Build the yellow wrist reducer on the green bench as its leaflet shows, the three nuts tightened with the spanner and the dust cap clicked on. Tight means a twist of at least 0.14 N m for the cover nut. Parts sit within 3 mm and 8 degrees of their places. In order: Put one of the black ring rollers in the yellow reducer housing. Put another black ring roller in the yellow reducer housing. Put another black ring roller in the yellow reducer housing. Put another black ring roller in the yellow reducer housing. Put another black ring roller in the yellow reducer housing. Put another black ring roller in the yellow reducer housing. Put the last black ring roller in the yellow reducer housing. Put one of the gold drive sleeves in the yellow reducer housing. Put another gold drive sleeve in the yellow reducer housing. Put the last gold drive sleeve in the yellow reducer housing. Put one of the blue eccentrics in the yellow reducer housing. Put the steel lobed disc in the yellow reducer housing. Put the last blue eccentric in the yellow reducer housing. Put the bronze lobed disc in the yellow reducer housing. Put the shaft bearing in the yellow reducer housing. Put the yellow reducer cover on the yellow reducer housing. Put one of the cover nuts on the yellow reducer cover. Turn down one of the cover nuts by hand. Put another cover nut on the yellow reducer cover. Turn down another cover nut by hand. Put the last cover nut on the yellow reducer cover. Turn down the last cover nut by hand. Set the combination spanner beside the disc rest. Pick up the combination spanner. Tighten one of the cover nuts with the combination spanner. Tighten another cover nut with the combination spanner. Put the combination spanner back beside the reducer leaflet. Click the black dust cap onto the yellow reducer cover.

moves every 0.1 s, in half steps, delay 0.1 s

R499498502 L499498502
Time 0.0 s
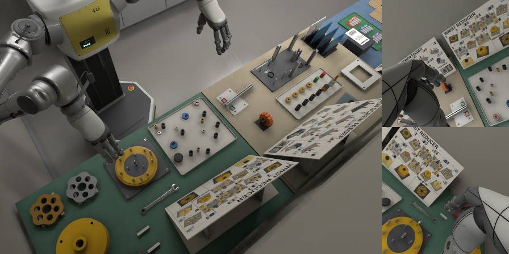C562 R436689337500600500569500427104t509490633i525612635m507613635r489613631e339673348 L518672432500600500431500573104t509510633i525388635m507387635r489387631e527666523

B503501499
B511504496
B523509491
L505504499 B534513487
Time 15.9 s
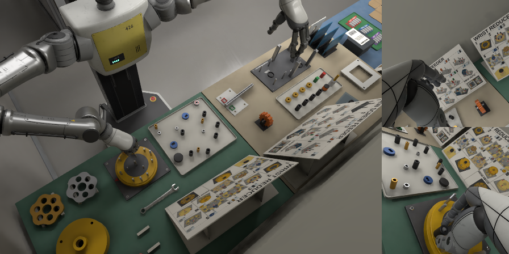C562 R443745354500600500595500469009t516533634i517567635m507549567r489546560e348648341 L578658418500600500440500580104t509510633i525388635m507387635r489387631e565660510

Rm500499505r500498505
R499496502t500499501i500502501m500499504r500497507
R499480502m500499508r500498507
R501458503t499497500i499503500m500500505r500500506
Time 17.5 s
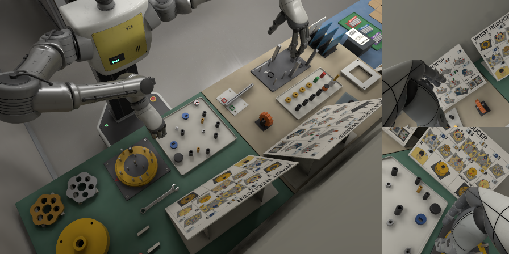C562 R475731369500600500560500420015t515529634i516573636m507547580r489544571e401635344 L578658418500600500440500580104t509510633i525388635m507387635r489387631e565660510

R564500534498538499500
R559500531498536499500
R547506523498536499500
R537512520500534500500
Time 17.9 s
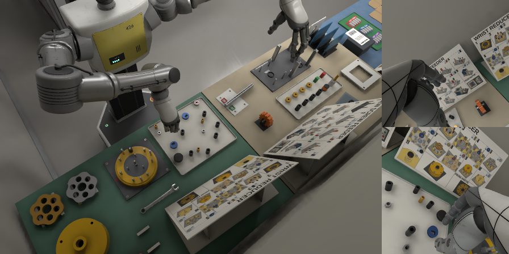C562 R487731375500600500540500408015t515529634i516573636m507547580r489544571e418636349 L578658418500600500440500580104t509510633i525388635m507387635r489387631e565660510

R534532518500522500500
R532552517
R522558511
R507548504e529530506
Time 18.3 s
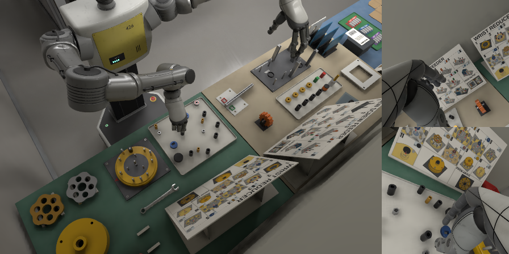C562 R495741379499600500527500404015t515529634i516573636m507547580r489544571e434644355 L578658418500600500440500580104t509510633i525388635m507387635r489387631e565660510

R497526501
hold
hold
R497498501
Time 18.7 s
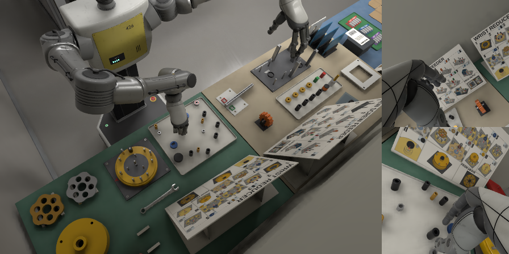C562 R495744379500600500527500404015t515529634i516573636m507547580r489544571e435646355 L578658418500600500440500580104t509510633i525388635m507387635r489387631e565660510

R500502500
R503514499
R507526497
R504532498
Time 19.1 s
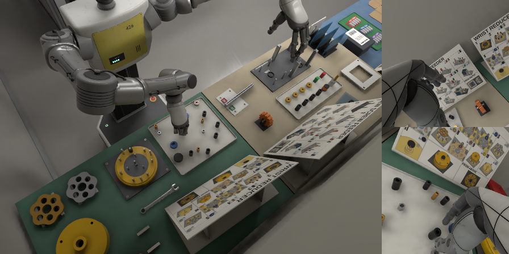C562 R495746379500600500527500404015t515529634i516573636m507547580r489544571e436647355 L578658418500600500440500580104t509510633i525388635m507387635r489387631e565660510

R501532498
R497520501
R497506501
hold
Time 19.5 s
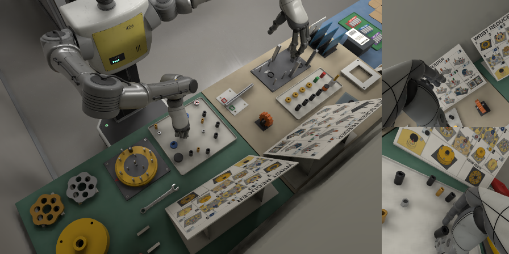C562 R496752379500600500527500404015t515529634i516573636m507547580r489544571e438651355 L578658418500600500440500580104t509510633i525388635m507387635r489387631e565660510

Rt500501500i500498500
Rt501504500i500495500
Ri500495500
Rt500504501i500494500
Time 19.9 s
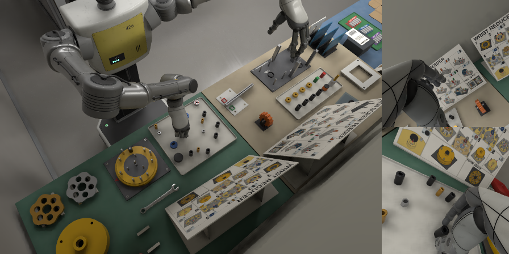C562 R496752379500600500527500404010t515532634i517569636m507547580r489544571e438651355 L578658418500600500440500580104t509510633i525388635m507387635r489387631e565660510

Rt500503501i500494500
Rt501504500i501494500
Rt501506500i501494500
Rt501505498i501495498
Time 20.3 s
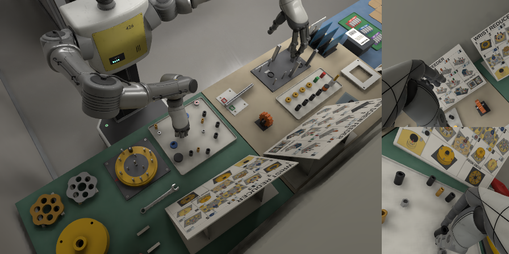C562 R496752379500600500527500404006t516534635i517565636m507547580r489544571e438651355 L578658418500600500440500580104t509510633i525388635m507387635r489387631e565660510

Rt501510497i501490496m500500497r500500498
Rt501516495i502486494r500500497
R497496501t501516495m500500496r500500497
R497478501t501516495m500500497r500500497
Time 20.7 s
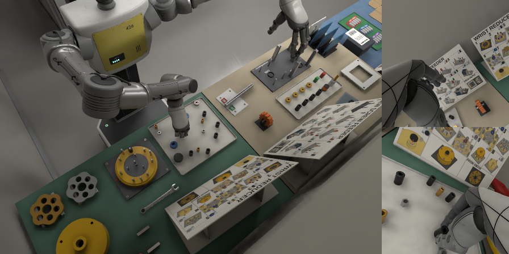C562 R496752379500600500527500404004t516535634i517563635m507547577r489544568e438651355 L578658418500600500440500580104t509510633i525388635m507387635r489387631e565660510

R497454501t501516495m500500497r500500497
R494426499t501515495i502486495m500500497r500500497
R489410496t501515495m500500497r500501497
R471418487500492500500t501515495m500500497r500501497
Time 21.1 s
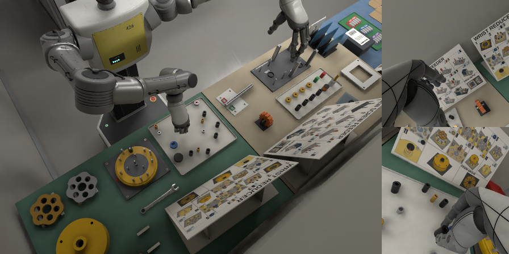C562 R495738378500600500527500404004t516535634i517564635m507547573r489544565e433642355 L578658418500600500440500580104t509510633i525388635m507387635r489387631e565660510

R452438475500484500500t501515495m500500497r500501497
R434464462500474500500t501515495m500500497r500501497
R422484455502466501500t501515496m500500497
R411496451502462501500t501515496m500501498r500501499
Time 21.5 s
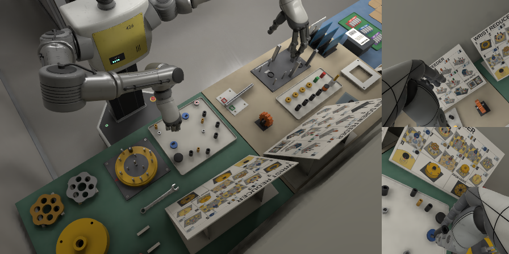C562 R483730371500600500544500410004t516535634i517564635m507548569r489545561e413636347 L578658418500600500440500580104t509510633i525388635m507387635r489387631e565660510

R404498449500462500500t501515496m500501498r500501499e353498460
R403498448500462500500t501515495e344502471
R403498448500462500500t501515495e335510482
R404498446500462500500t501515495e328518494
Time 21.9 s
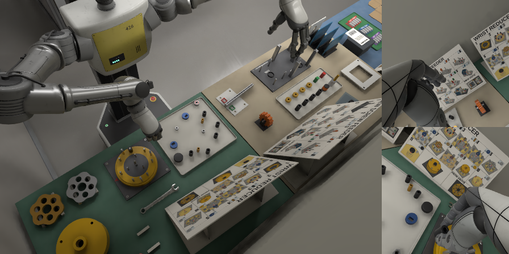C562 R464730360500600500567500426005t516535634i517564635m507549568r489546560e380636341 L578658418500600500440500580104t509510633i525388635m507387635r489387631e565660510

R402500445500462500500t501515495e328526510
R404498446502462501500t501515495e333530525
R404500449502462501500t501515495e346534538
R417504455500466500500t501515495
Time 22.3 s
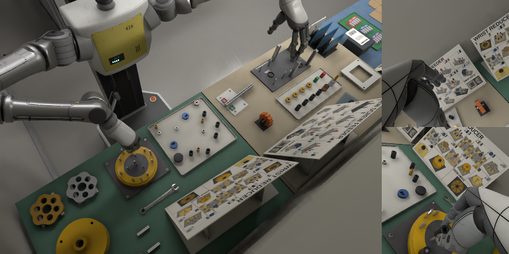C562 R446730350500600500583500445005t516536634i517564635m507549568r489546560e353640343 L578658418500600500440500580104t509510633i525388635m507387635r489387631e565660510

R434512462500472500500t501515495
R461528476500482500500t501515495
R481538489t501515495
R494528499502500501500t501515496
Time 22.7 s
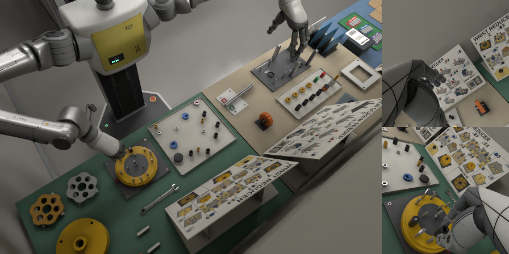C562 R435734343500600499592499460005t516536634i517564635m507549568r489546560e333647350 L578658418500600500440500580104t509510633i525388635m507387635r489387631e565660510

Rt501514496
Rt501515495
Rt501515495
Rt501515495
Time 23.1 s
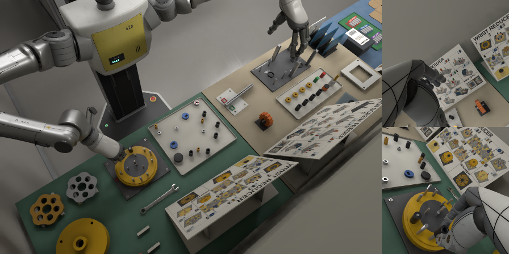C562 R434737343500600500591500459005t516535634i517564635m507549568r489546560e333648349 L578658418500600500440500580104t509510633i525388635m507387635r489387631e565660510

Rt501515495
R502498501t501515495
Rt501515495
Rt501514496
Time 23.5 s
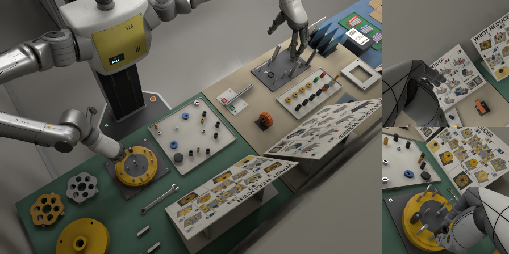C562 R434737343500600500591500459004t516536634i517564635m507549568r489546560e333648349 L578658418500600500440500580104t509510633i525388635m507387635r489387631e565660510

Rt501514496
Rt501515496
Rt501515495
R499502502t501515495
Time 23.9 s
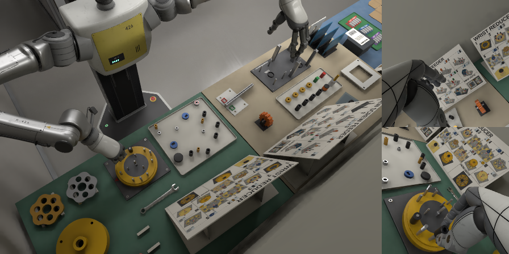C562 R434737343500600500591500459005t516535634i517564635m507549568r489546560e333648349 L578658418500600500440500580104t509510633i525388635m507387635r489387631e565660510

R496504502t501515495
R495506504t501515495
R497508505t501515495
R498508503t501514495
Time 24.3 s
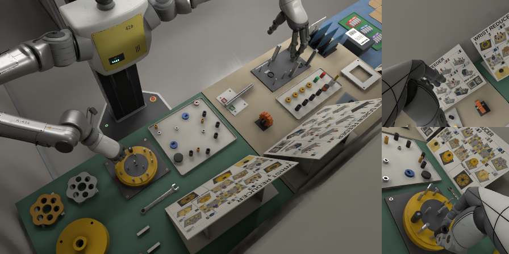C562 R434738343500600500591500459005t516536634i517564635m507549568r489546560e333649349 L578658418500600500440500580104t509510633i525388635m507387635r489387631e565660510

R499508502t501514496
R499508502t501515496
R499510502t501515496
R499510502t501515495
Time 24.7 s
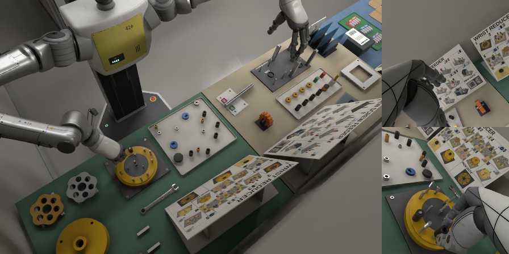C562 R434740343500600500591500459005t516535634i517564635m507549568r489546560e334649348 L578658418500600500440500580104t509510633i525388635m507387635r489387631e565660510

R499510502t501515495
R499508502t501515495
R499508502t501515495
R499508502t501514495
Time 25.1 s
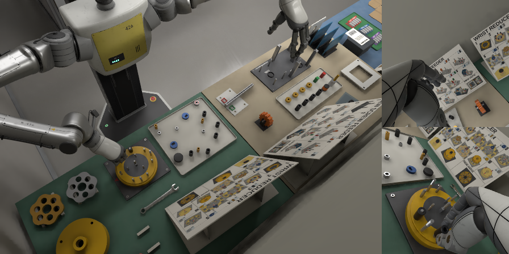C562 R434743343500600500591500459005t516535634i517564635m507549568r489546560e335650347 L578658418500600500440500580104t509510633i525388635m507387635r489387631e565660510

R499508502t501515495
R499508502t501515496
R497510501t501515496
Rt501515496
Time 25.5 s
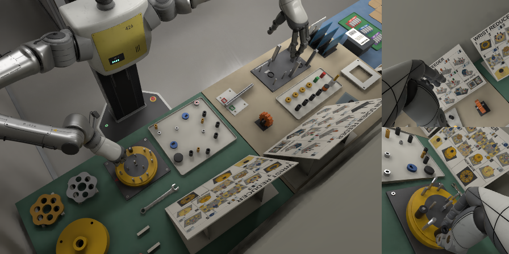C562 R434744343500600500591500459005t516535634i517564635m507549568r489546560e336650346 L578658418500600500440500580104t509510633i525388635m507387635r489387631e565660510

R499502502t501515495
Rt501515495
Rt501515495
Rt501515495
Rt500507498i501493498
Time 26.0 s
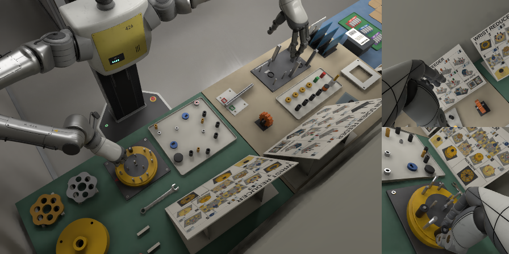C562 R434745343500600500591500459005t516535634i517564635m507549568r489546560e336651346 L578658418500600500440500580104t509510633i525388635m507387635r489387631e565660510

Rt500500501i500499500
Rt500499500i500501500
hold
Rt500500499i500501499
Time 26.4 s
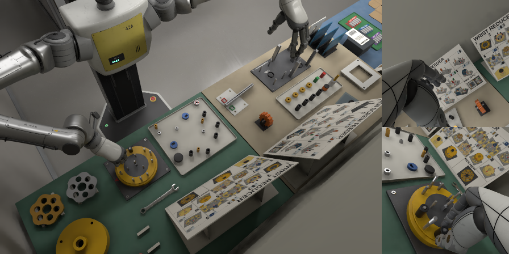C562 R434745343500600500591500459007t516533635i517565636m507549568r489546560e336651346 L578658418500600500440500580104t509510633i525388635m507387635r489387631e565660510

Rt500499500i500501500
Rt499497500i499504500
Ri500503500
Rt500499500m500499503r500499503
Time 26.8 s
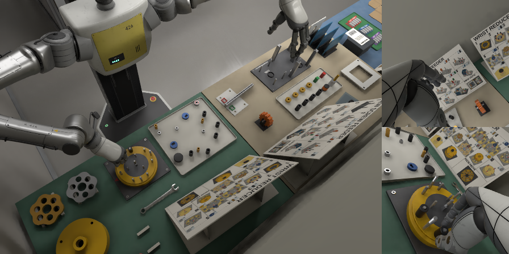C562 R434745343500600500591500459011t515531634i516568635m507549567r489546560e336651346 L578658418500600500440500580104t509510633i525388635m507387635r489387631e565660510

Ri500501500m500499505r500499506
R499490502m499499508r500499507e503490502
R499472502m499499507r500499506
R505448503m500501504r500499505
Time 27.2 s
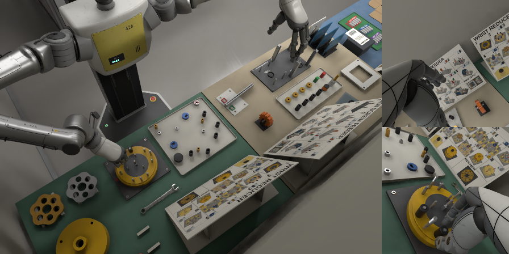C562 R434744343500600500591500459011t515531634i517570635m507547574r489545566e336649347 L578658418500600500440500580104t509510633i525388635m507387635r489387631e565660510

R516428505m500500502r500499504
R540434508500502500500t500497500i500503500m500500502r500499502
R572460513500508500500m500500502
R596484516500512500500m500500502e620466460
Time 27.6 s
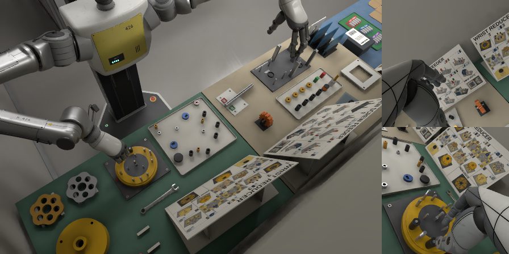C562 R440731344500600500591500458013t515530634i517571635m507547578r489544571e341644346 L578658418500600500440500580104t509510633i525388635m507387635r489387631e565660510

R605494516500512500500m500500502e632470463
R604496518498512499500e630478471
R599498518498512499500e626488478
R599498518498512499500e623490486
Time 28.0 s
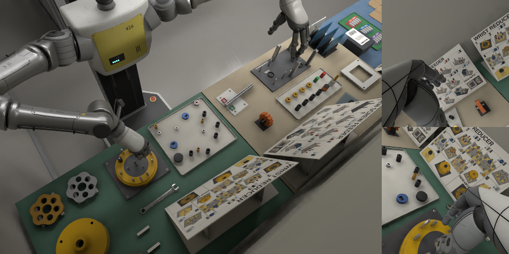C562 R459731347499600500587501451015t515528634i517573635m507547580r489543571e361640341 L578658418500600500440500580104t509510633i525388635m507387635r489387631e565660510

R600500516498512499500
R602500517499512497500
R600498516499512497500
R597502514498512499500
